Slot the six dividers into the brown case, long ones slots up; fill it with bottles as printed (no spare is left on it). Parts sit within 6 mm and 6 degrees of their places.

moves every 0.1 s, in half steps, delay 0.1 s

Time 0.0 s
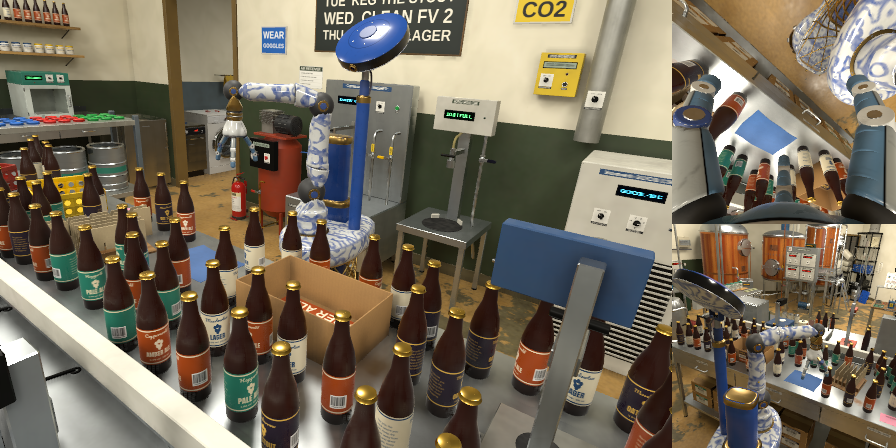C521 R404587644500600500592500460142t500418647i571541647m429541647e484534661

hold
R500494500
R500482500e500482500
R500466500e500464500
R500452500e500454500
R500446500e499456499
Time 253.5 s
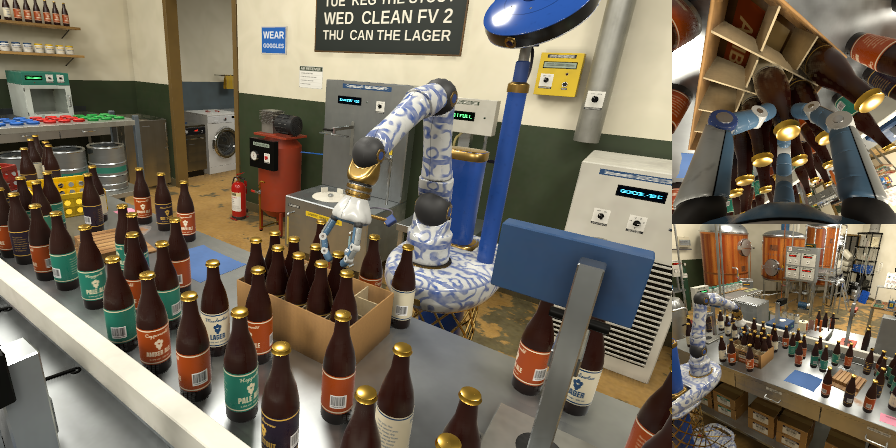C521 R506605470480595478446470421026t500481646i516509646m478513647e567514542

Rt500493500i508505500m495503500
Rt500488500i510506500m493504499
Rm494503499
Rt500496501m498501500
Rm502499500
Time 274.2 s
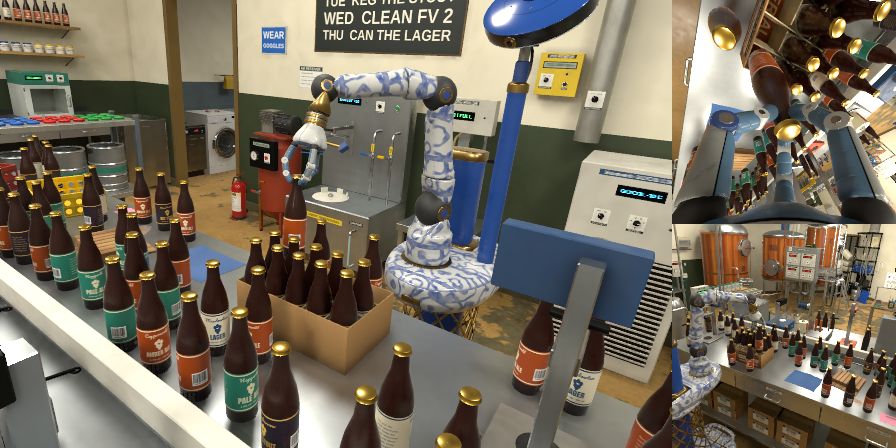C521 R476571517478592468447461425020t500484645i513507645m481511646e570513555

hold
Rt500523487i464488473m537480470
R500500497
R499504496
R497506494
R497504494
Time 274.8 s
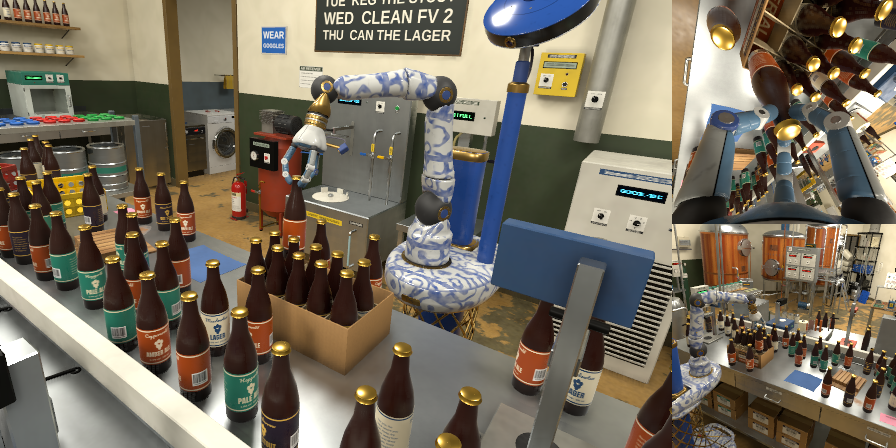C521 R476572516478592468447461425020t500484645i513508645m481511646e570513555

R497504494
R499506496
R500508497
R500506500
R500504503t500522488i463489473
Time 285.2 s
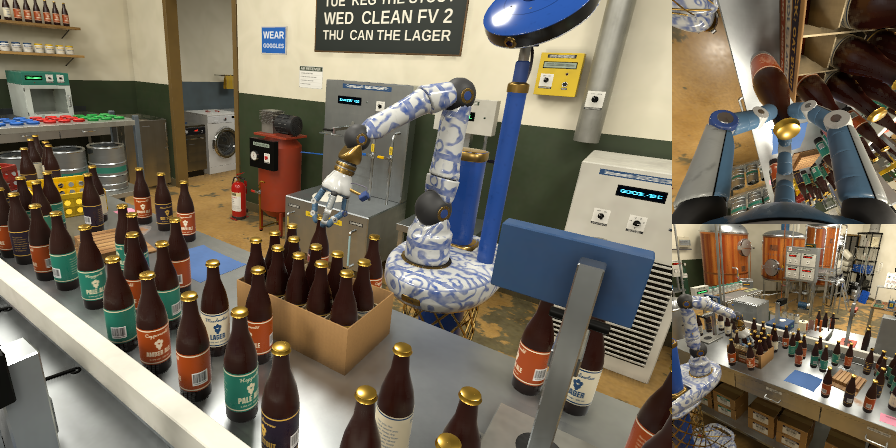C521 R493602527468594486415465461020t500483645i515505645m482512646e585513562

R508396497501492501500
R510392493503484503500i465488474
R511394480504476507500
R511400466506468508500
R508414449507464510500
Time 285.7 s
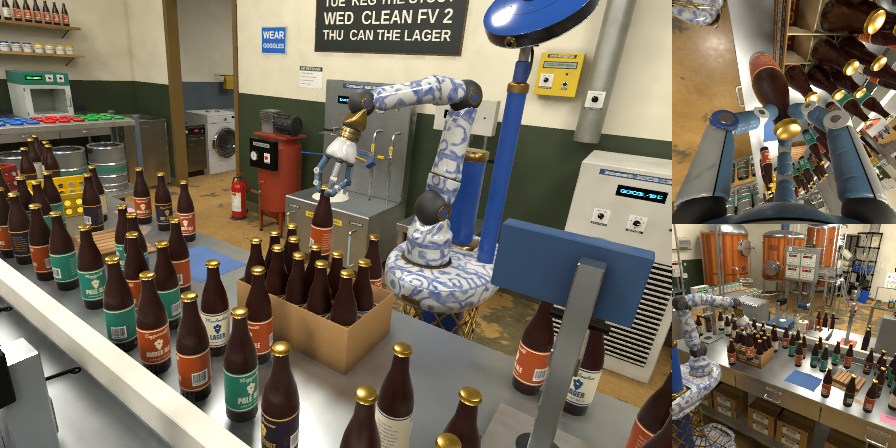C521 R496575524467593484422464450020t500483645i514506645m481512646e592514566

R501430439507464510500i465489474m535478471
R498456434504464510500
R498480436504464510500
R498510445504470510500
R498532456504476507500t500524486i465490474
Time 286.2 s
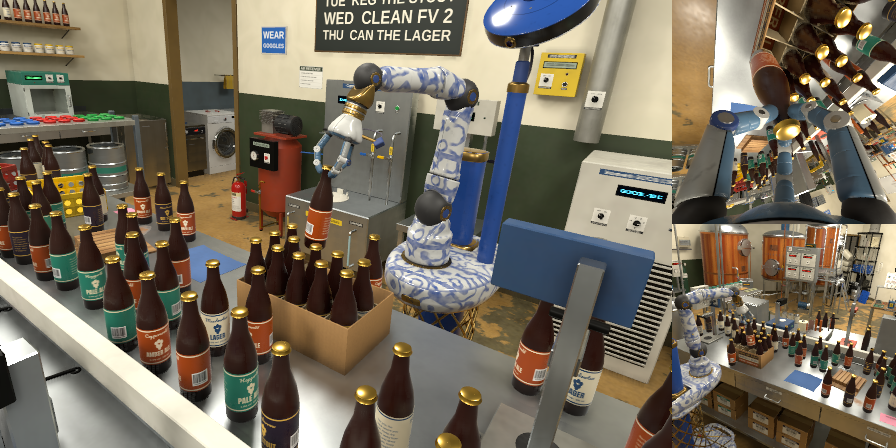C521 R496563510466592479443462427020t500483645i514506645m481512646e588514564

R498538473501486504500
R500534489
R501518499
R501504501
hold
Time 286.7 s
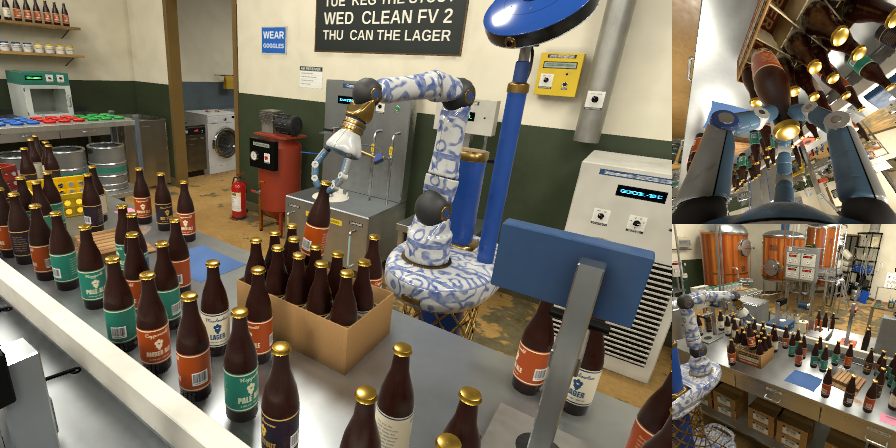C521 R495571503466591477452462421020t500484645i513507645m481512646e585513563

Ri465490475
hold
R499500501
R497506500t500522486i464491474
R496508501
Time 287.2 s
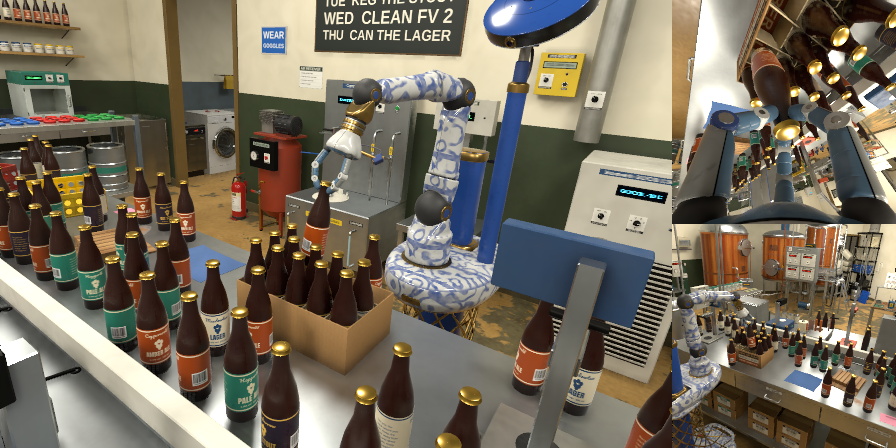C521 R495572503466591477452462421020t500484645i513507645m480512646e585513563

R496506501
R496506501
R497506500t500521488i466490475m538479470
R499508501
R499508501
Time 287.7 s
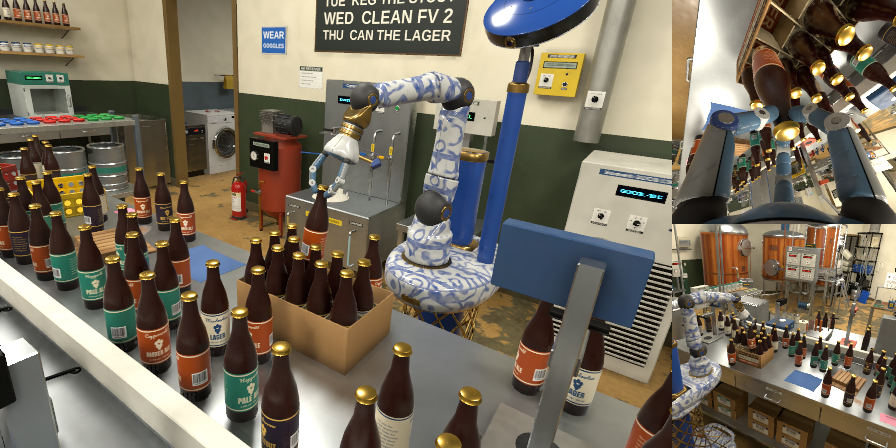C521 R494574503466591477452462421020t500484644i512508645m479511647e584513562

R501508501
R501506501m539480469
R503502503
R504500507
R504500507t500520489
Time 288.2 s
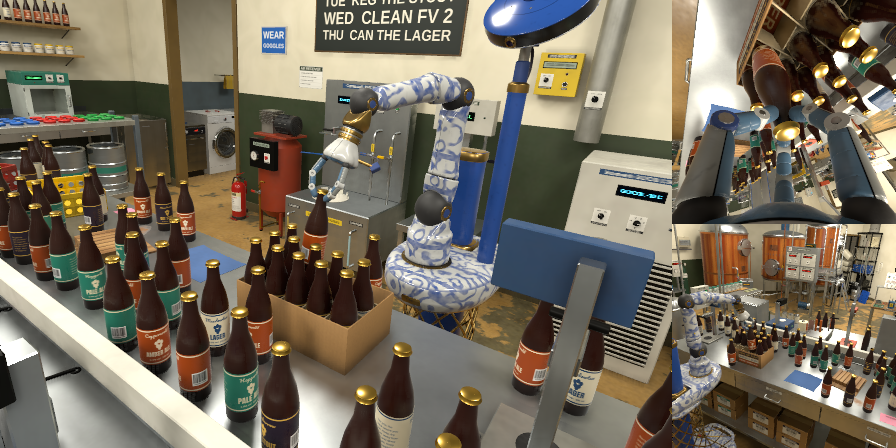C521 R494577504466591477452462421020t500484644i512508645m479512647e584513562

R504502504
R506502500
R500498500
Rt500519489m540480468
hold
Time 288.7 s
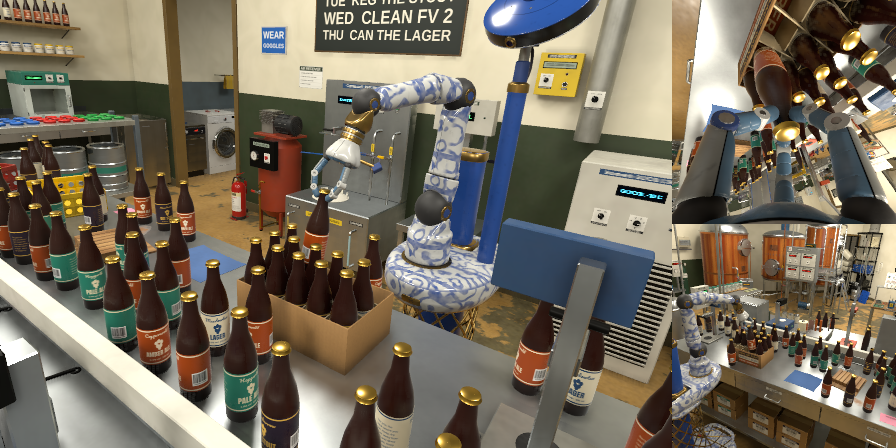C521 R495577504465591477452461421020t500485644i512509645m479512646e586513563

hold
hold
hold
R497492500t500518490m540481467
R497482497
R497476494
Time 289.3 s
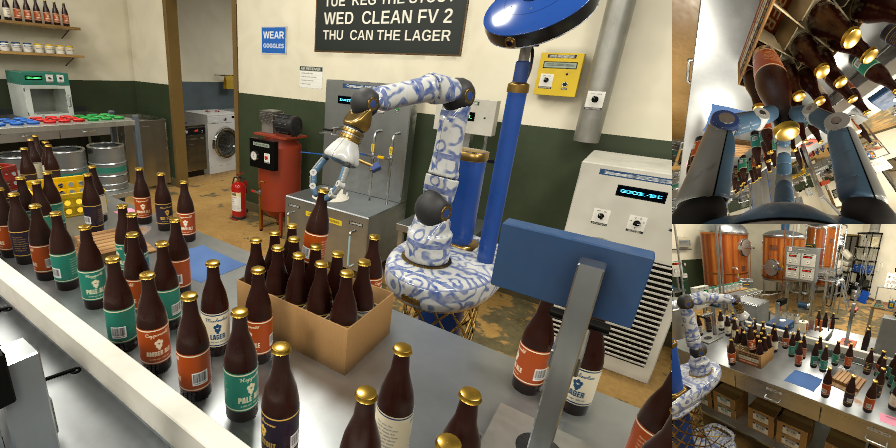C521 R494576504466591477452462421020t500484644i512509645m479512646e585513563

R499478496
R499486499
R500492500
hold
hold
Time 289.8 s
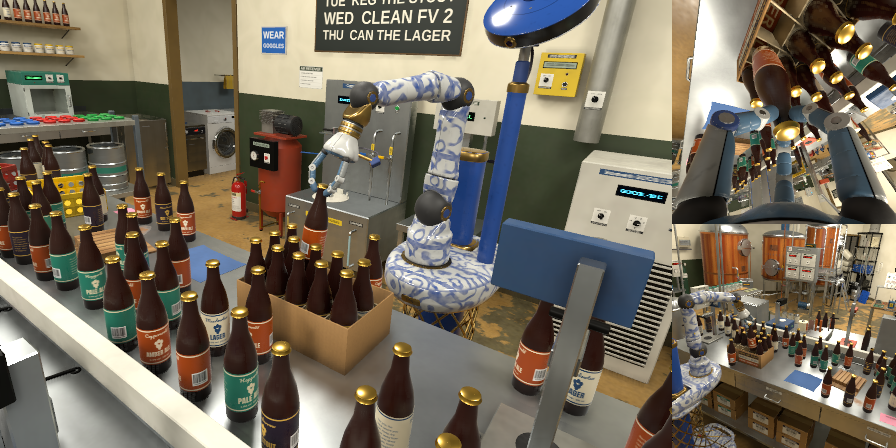C521 R494573503466591477452462421020t500484644i512508645m479512646e584513562

R499498501t500517491m541481466
R496502501
R496506501
R496506501
R499506501
R500508500
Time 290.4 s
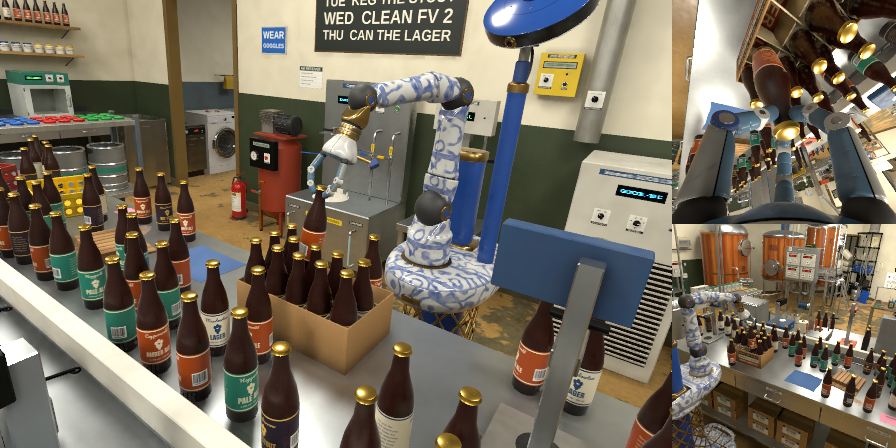C521 R493575504466591477452462421020t500484644i512508645m480512646e584513562

R501506501
R504504504t500517492i465491476
R504500507
R504498507
R504498504
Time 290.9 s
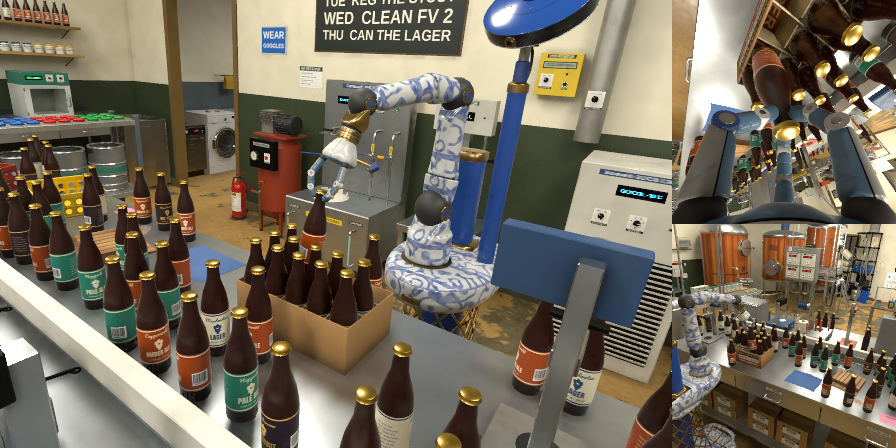C521 R493577504466591477452462421020t500484645i512508645m480512646e584513562

R504500501t499516491m541481465
R506500500
R508498497
R507498496
R506500497
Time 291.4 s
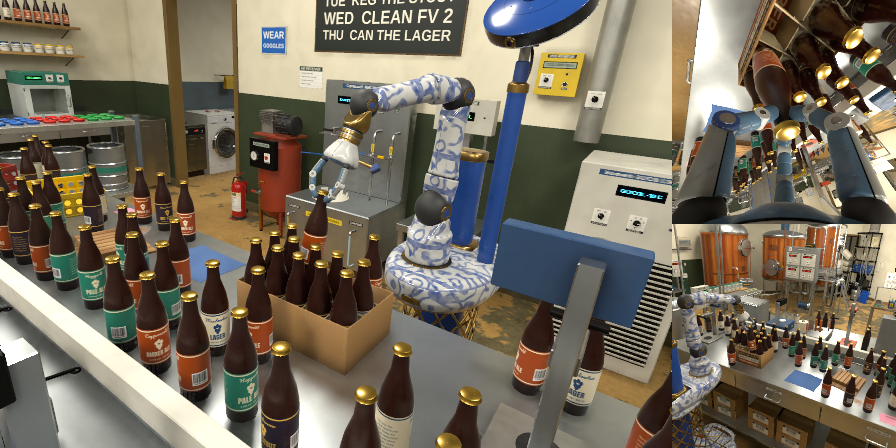C521 R495578504466591477452462421020t500484645i512509645m480513646e585513563

R504504499
R503506500
R501504501t499515492m541481464
hold
hold
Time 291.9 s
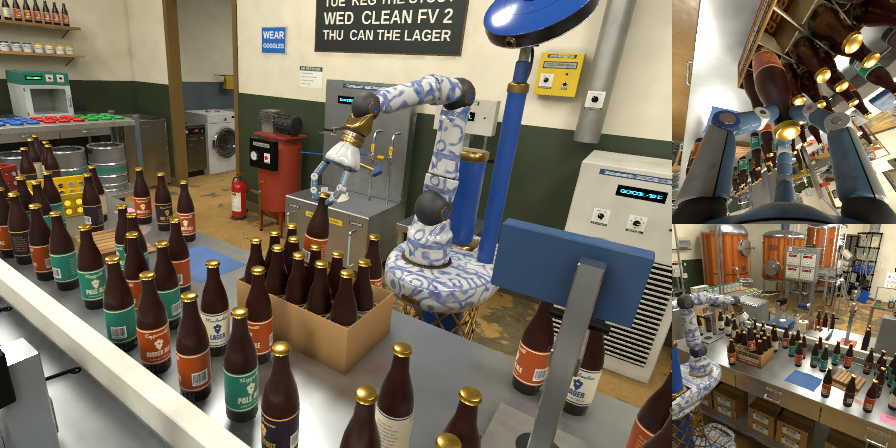C521 R495579504466591477452462421020t500484645i512509645m480513646e585513563

hold
R490502499501500496500
R482506496501500490500
R475510494500500486500
R476510496500500486500
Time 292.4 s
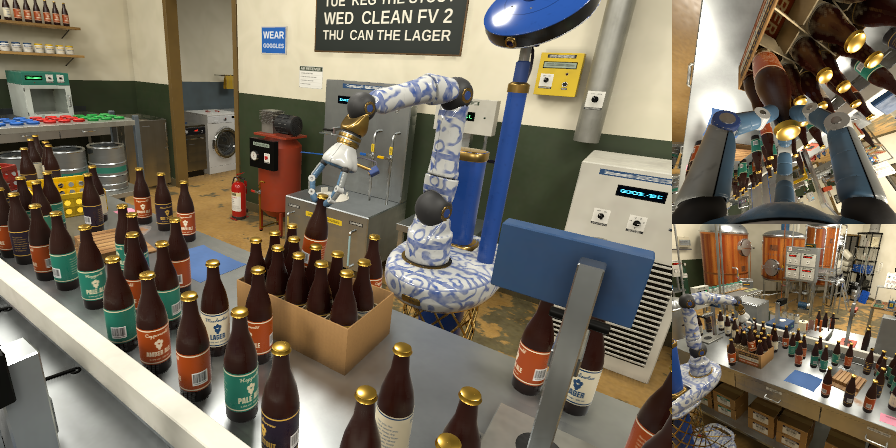C521 R493580503469592477451464421020t500484645i513508645m480513646e582513560

R479514496501500487500
R482520496503500489500
R487538499
R497558500
R501568501
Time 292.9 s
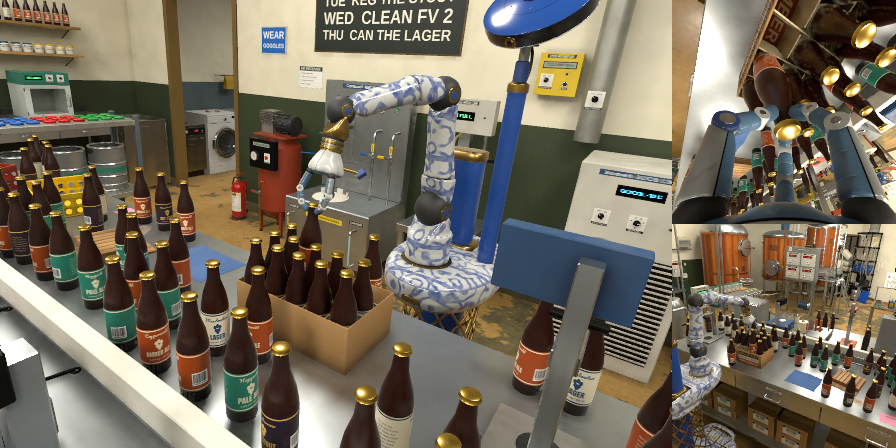C521 R488587502480596479447471420020t500484645i513508645m481513646e572513554

R501564501
R500550500
R500536500
R503524500
R501516501
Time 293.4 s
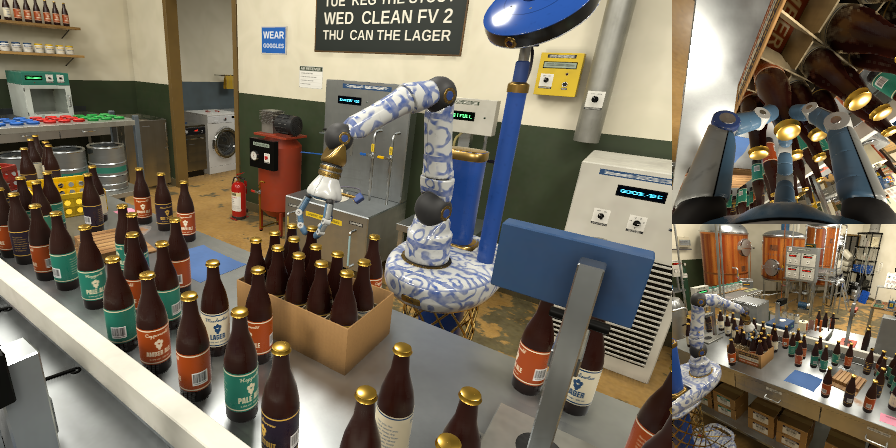C521 R488603502479596479447471420020t500484645i513508645m481513646e569513551

R501508501
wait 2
R500498500
hold
R500498500t499514493i463492475
hold
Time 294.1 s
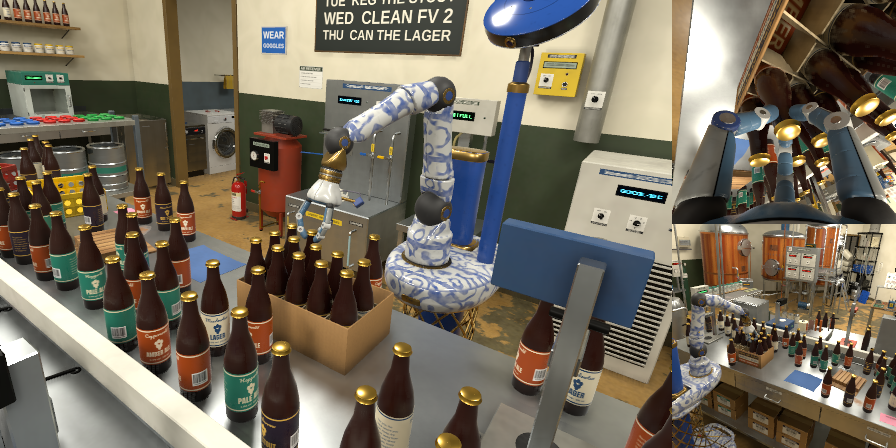C521 R488604502479595479447471420020t500484645i513508645m481513646e568513551

hold
R500496500
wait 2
Rt499514493i465490475m539480468
R500500500t500507497i483493491m522490488
Rt500500499i499500500m501500500
Rt500499500i500501500m499501500
